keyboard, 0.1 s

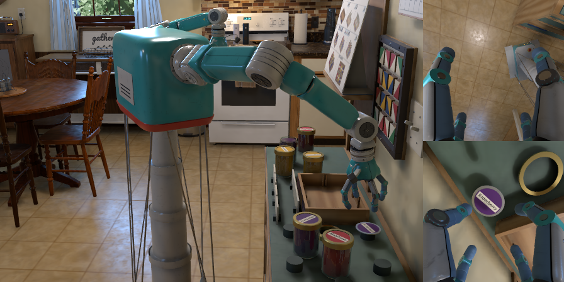R 405 579 1171, 14 99 0, -20 3 98, 80, tips 0 -47 123, 47 0 123, 0 47 123, -47 0 123. L 25 368 2133, 0 100 0, 83 0 -55, 126, tips 0 73 123, 73 0 123, 0 -73 123, -73 0 123. Base. Camera 687, -1 32 95, 100 2 0

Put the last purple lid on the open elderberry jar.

R> d2 f8 s6 q1 x1
